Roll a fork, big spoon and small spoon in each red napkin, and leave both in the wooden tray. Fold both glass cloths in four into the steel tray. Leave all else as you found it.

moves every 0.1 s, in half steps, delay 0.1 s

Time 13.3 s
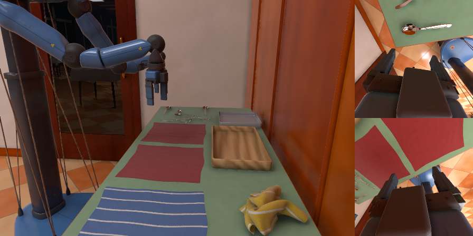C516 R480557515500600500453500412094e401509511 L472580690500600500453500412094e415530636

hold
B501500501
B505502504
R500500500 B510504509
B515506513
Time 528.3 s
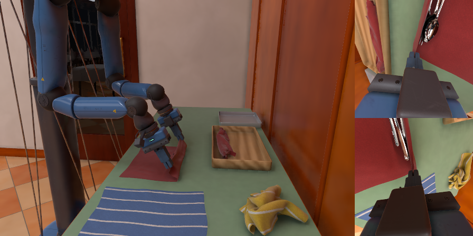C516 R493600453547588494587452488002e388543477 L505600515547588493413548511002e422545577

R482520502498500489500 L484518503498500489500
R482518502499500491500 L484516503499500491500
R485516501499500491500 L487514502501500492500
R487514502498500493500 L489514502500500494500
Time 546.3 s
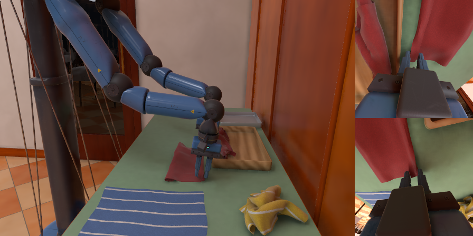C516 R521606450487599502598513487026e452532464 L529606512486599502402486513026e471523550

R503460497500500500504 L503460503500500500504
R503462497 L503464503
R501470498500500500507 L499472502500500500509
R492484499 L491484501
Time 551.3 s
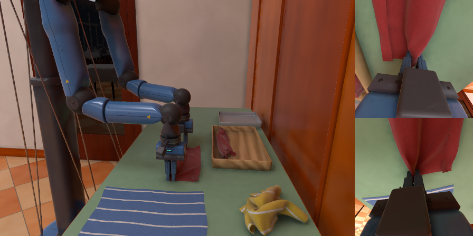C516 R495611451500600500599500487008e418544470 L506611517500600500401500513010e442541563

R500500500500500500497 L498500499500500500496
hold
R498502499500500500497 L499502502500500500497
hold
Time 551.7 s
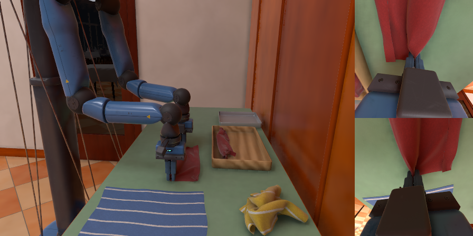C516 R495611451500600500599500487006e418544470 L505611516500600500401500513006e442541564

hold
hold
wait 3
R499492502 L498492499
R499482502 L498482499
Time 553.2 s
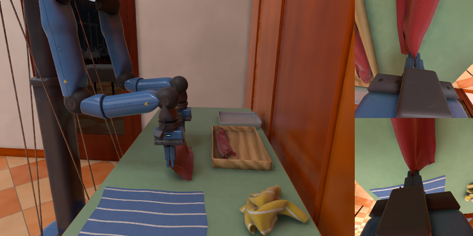C516 R495597451504600499599496487005e415544470 L504597516504600499401504513006e438542565

R485456501498500493500 L485456501500500494500
R480454502499502491500 L480454502499500491500
R475458504499502491500 L475456504499500491500
R473462503498500493500 L473462503500500494500
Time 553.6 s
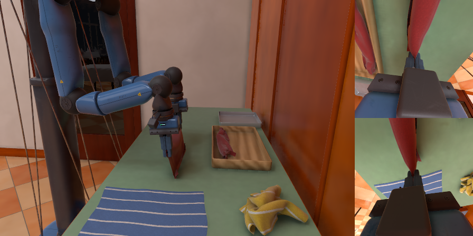C516 R491586452510599498599490487005e408545472 L500586517510599498401510513006e433543568

R473470503499500496500 L473472503499500496500
R473482503501500496500 L475482504499500496500
R469492504500500500500 L471492505500500500500
R466498505 L467496503
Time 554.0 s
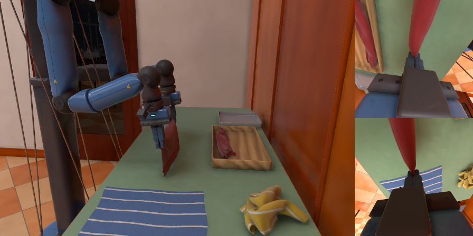C516 R485581453514599498598486487005e402545474 L494581518514599498402514513006e429544571

R469498504501500504500 L469498504501500504500
R473500503501500504500 L473500503501500504500
R484500503 L484500503501500504500
R496500501
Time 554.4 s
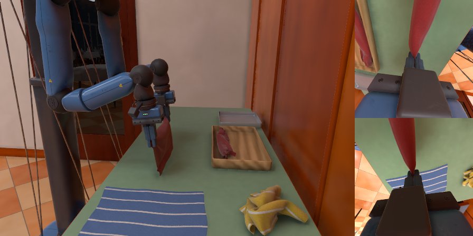C516 R478581454511599498598489487005e398544475 L488580518511599499401511513006e427544573

hold
hold
hold
hold
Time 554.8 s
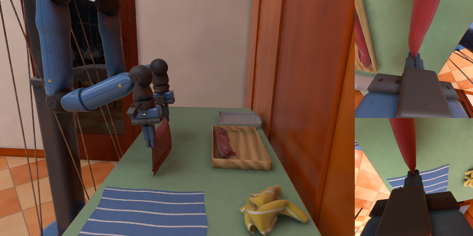C516 R478581454511599498599489487005e398544475 L488580518510599499401510513006e427544573

hold
hold
hold
R504504499501500503500 L504504499
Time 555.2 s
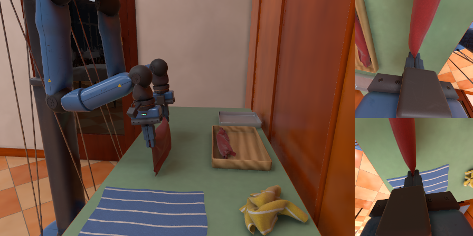C516 R478581454511599498598489487005e398544475 L488580518510599499401510513006e427544573

R509510499 L509510499
R513514498501500503500 L513514498499500502500
R518514498499500502500 L518516498501500504500
R520516497499500504500 L520520498
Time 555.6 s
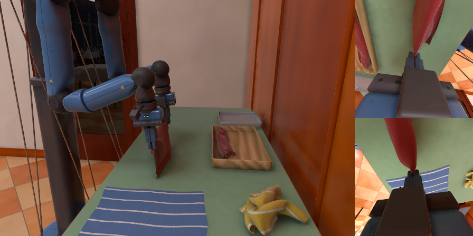C516 R481583453509600499599491487005e401545474 L490583518509600499401509513006e429544571

R520520497501500504500 L520520497501500503500
R522522497501500504500 L522522497501500504500
R524524498501500504500 L524524498501500504500
R527526497501500504500 L525528496501500504500
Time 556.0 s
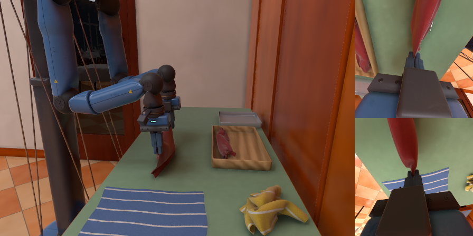C516 R485587453506600499599494487005e406545472 L494587518506600499401506513006e431544569

R529530497502500505500 L527530497500500506500
R529530497502500505500 L529530497500500506500
R529530495500500506500 L529530497501500504500
R527530495500500506500 L529530497501500504500
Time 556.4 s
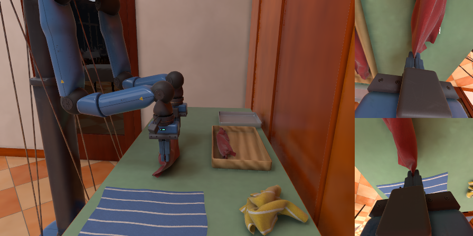C516 R491594452502600500599498487005e413544471 L500594517501600500401501513006e437542566

R527528497501500504500 L529528495501500504500
R529528497501500503500 L527528495501500504500
R527528497501500503500 L527528497501500504500
R525526496501500504500 L526526498
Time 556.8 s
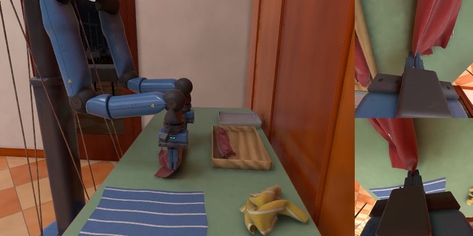C516 R497601451497600501599503487005e421543469 L507601516497600501401497513005e443540562

R524522498 L524522498499500502500
R522518499499500502500 L522520497501500504500
R520516498499500504500 L520516497501500504500
R520514497501500504500 L518514498
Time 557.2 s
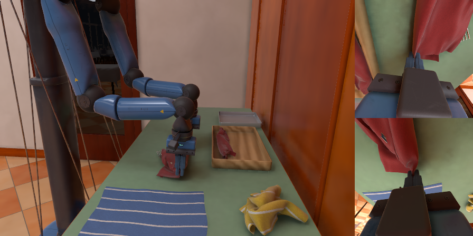C516 R503606450494600501599506487005e428542467 L512607515494600501401494513006e450537559

R518512498 L518512498499500502500
R513510498 L515508499501500503500
R511508498499500502500 L509506499501500503500
L504504499
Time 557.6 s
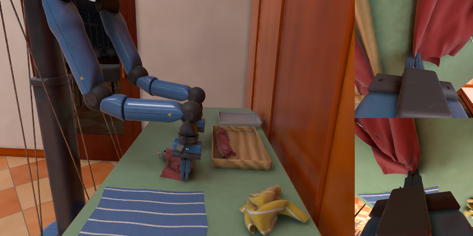C516 R507610450492600501599508487005e435540466 L516610515492600501401492513006e456534556

hold
hold
hold
R500500500500500500510 L500498500500500500510
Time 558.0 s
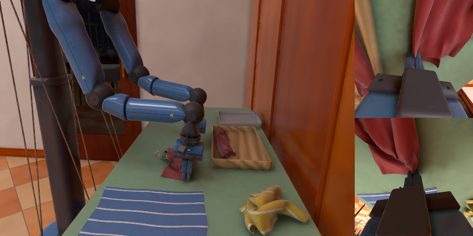C516 R507610450491600501599509487005e435540466 L517610515491600501401491513006e456534556

R500498500500500500521 L500498500500500500520
L500496500
R500494500 L498494499
R498486499 L498486499
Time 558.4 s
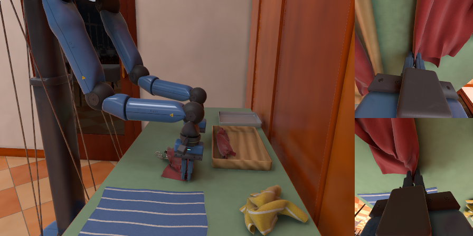C516 R508609450491600501599509487016e435540466 L517609515491600501401491513017e456534556

R498476499 L497476501
R496468501 L497466501
R494462500 L495460502
R494464500 L495462502
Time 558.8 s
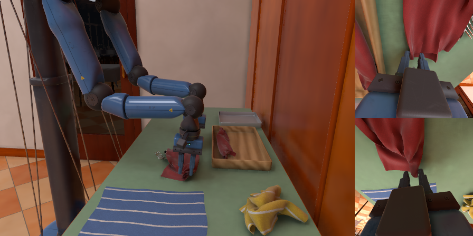C516 R507602450491600501599509487026e434540466 L516602515492600501401492513026e454535557

R491472501 L491472501
R483484505501500498500 L483484500500500500500
R474492508501500498504 L471492498499500497504
R459496513499500496500 L456496497499500496500
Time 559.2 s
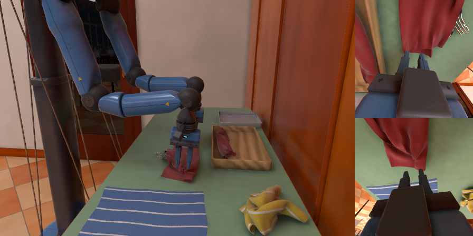C516 R504598450492600501599508487026e431541467 L513598515492600501401492513026e452536558

R451496519498500493500 L446496498500500494500
R446496521498500493500 L440496496498500493500
R446496521500500494504 L440498496498500493508
R454498518500500494500 L450500497500500494500
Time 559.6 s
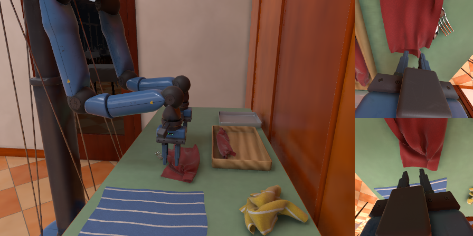C516 R492597455498600500599502487034e415544471 L499597514498600500401498513034e439542564

R466500513499500496500 L465500498499500496500
R483502507 L482500498
hold
R502500501
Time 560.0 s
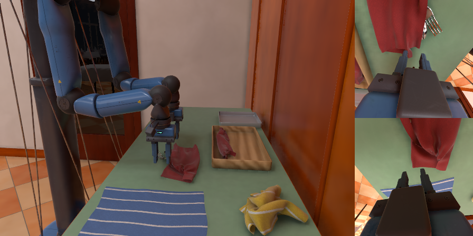C516 R487598457500600500599500487034e409545472 L494597514500600500401500513034e435543567

hold
R500498500 L501498498500498500500
R501498496 L500496489500494500500
R505496491 L498494480500488500505
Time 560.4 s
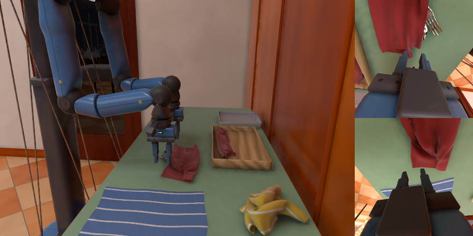C516 R487597457500600500599500487034e409545472 L495597513500600500401500512034e435543566

R508494488 L500490470500482500500
R509494486 L500490464500478500500
R510492484 L497488459500476500500
R510492482 L498486457500472500509
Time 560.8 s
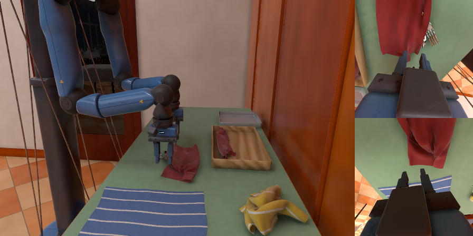C516 R489596453500600500599500487034e412545471 L494595505500600500400500495039e438541562

R510492482 L499484453500470500500
R510492482 L499486453500472500500
R513490481 L499486453500472500500
R513490481 L499486455499472502500
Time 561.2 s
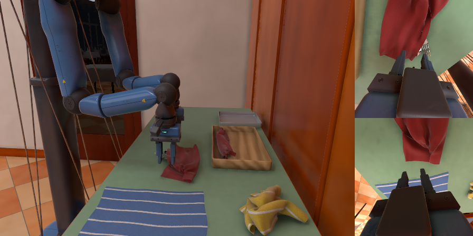C516 R492594449500600500599500487034e415544470 L494592495500600500404500472043e442539554

R510492484 L499488460499476502500
R509494486 L499490466498478499506
R508494490 L499490472498482499500
R505496493 L498492480500488500500
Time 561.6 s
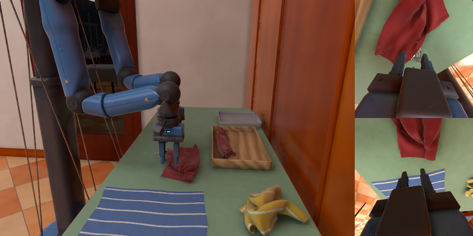C516 R494593446500600500599500487034e418544469 L494590487500600500410500456043e444536549

R501498496 L500494489500494500500
hold
L500500500
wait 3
L498506512500508500496
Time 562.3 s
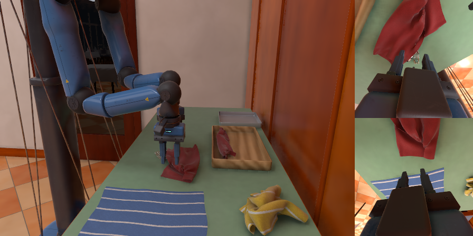C516 R494592446500600500599500487034e419544469 L494589485500600500411500454049e445536548

L500512525500516500492
L500514536500524500500
L500516542500530500492
L500520549500534500500
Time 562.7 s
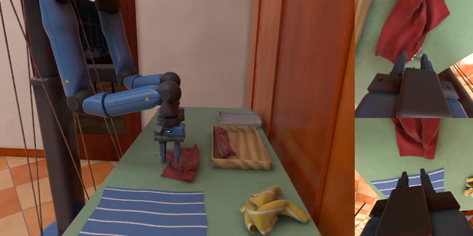C516 R494593446500600500599500487034e419544469 L494592491500600500405500467037e442538553

L501522551500534500496
L499524551500534500500
L500524549501534498496
L499524544501532498500
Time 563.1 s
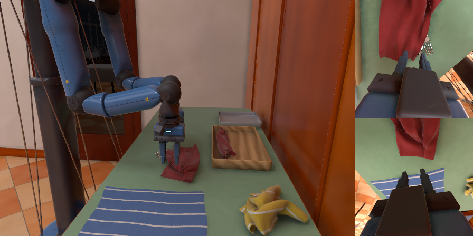C516 R494593446500600500599500487034e419544469 L494596501499600500400499490034e439540559

L499526538500526500495
L500526525500518500500
L500524517500512500500
L501524509
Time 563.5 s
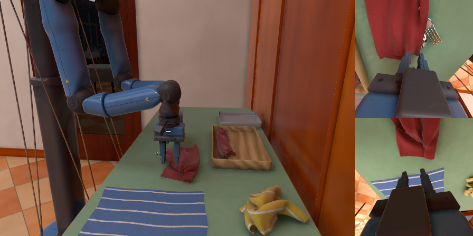C516 R494592446500600500599500487034e418544469 L494602510500600500401500511025e436542565

L499528504
L498528499
L498526499
L500522500
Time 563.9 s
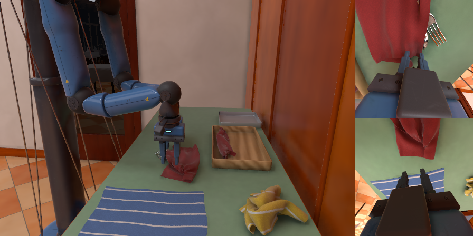C516 R494593446500600500599500487034e419544469 L494608511500600500401500513025e436542565

L500518500
L500510500
hold
hold
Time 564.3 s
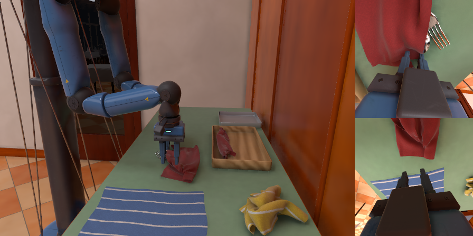C516 R494592446500600500599500487034e419544469 L494611510500600500401500513024e436542565

hold
L500504500502500501490
L500504500502500501490
L500504500499500502490
hold
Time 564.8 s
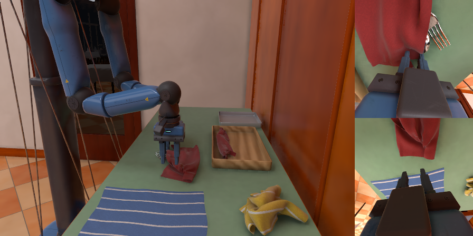C516 R494592446500600500599500487034e418544469 L494611510501600500401501513024e436542564

L497504501499500502497
hold
hold
L497504501500500500494
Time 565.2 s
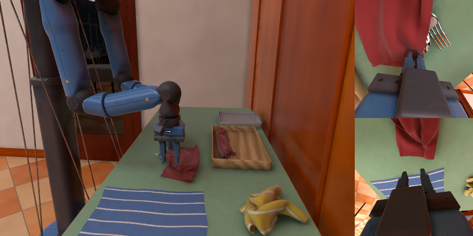C516 R494593446500600500599500487034e419544469 L495611510500600500401500513012e436542564

L497504501502500501494
hold
L497504501499500502500
hold
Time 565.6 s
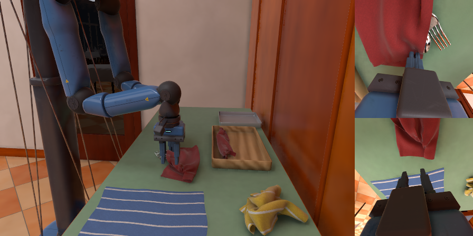C516 R494593446500600500599500487034e419544469 L495611510501600500401501513004e436542564

hold
hold
hold
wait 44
L499494502
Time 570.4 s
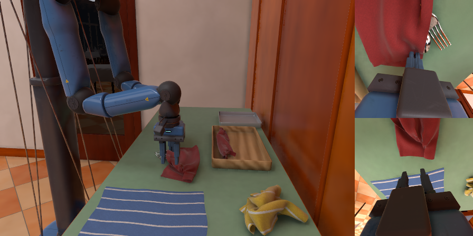C516 R494592446500600500599500487034e419544469 L495611510501600500401501513004e436542564

L502484501
L507474498500500500495
L510464497
L511460498
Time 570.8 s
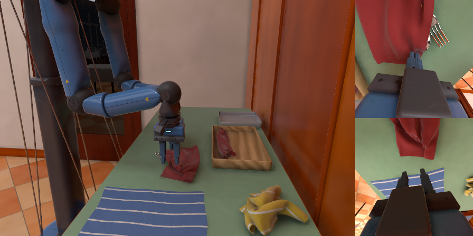C516 R494593446500600500599500487034e418544469 L496606510500600500401500513002e437542564

L511462498
L514464496
L516468497
L521470495
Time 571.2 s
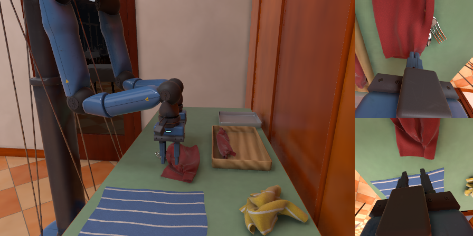C516 R494592446500600500599500487034e419544469 L499598509500600500401500513001e439541563

L527472490
L532474486
L536478481
L538482482
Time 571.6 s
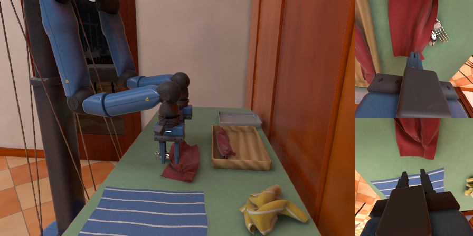C516 R494592446500600500599500487034e419544469 L505593507500600500401500513001e443540560

L540488482
L538498482
L538506482
L541514480
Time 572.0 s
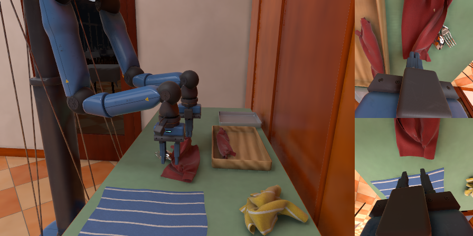C516 R494593446500600500599500487034e418544469 L514591503500600500401500513001e451536554

L540520478
L539522480
L536522483
L529518485
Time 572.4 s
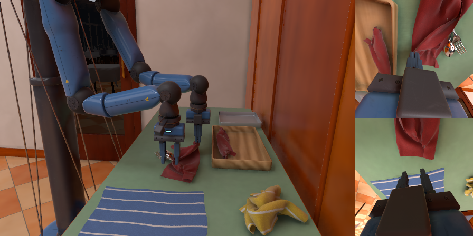C516 R494593446500600500599500487034e418544469 L523596498500600500401500513001e459530548

L521514488
L513506494
hold
hold
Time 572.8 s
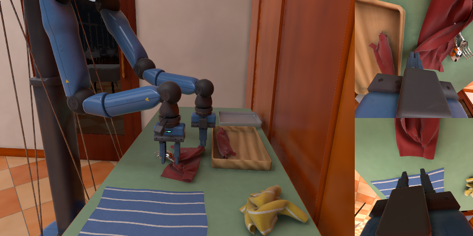C516 R494593446500600500599500487034e418544469 L527599496500600500401500513001e464525545

hold
L500506500
L503512499
L504516499
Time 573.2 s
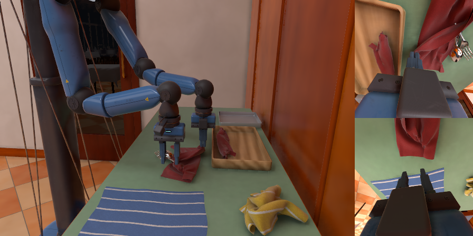C516 R494593446500600500599500487034e418544469 L527599496500600500401500513001e464525545

L506518500
L504516499
L503510499500500500514
hold
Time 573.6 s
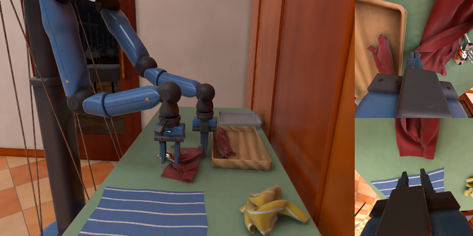C516 R494593446500600500599500487034e419544469 L528603496500600500401500513001e466524543

L500500500
hold
L500498500
L497486501
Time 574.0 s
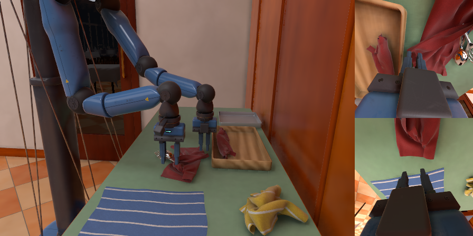C516 R494593446500600500599500487034e419544469 L528603496500600500401500513015e467523543

L496472501
L493464502
L491464501
L484476498500496500500
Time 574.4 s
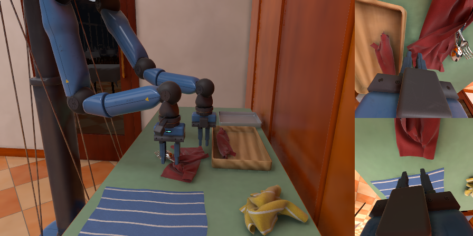C516 R494593446500600500599500487034e419544469 L526596496500600500401500513015e464526545

R499500497 L479488493500492500505
R496500492 L472494488500488500500
R495500490 L465496484500482500500
R496498488 L457496477499476502500
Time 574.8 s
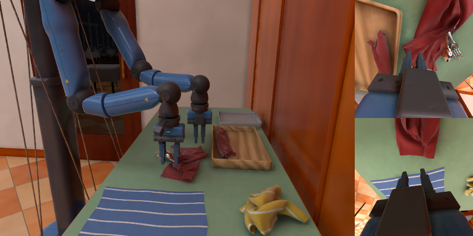C516 R494593445500600500599500487034e418544469 L522594494501600500400501505021e461528546

R494498487 L452496475501472503503
R492498487 L450496472500470500500
R493500485 L449496470500470500500
R495500485 L449498470500470500500
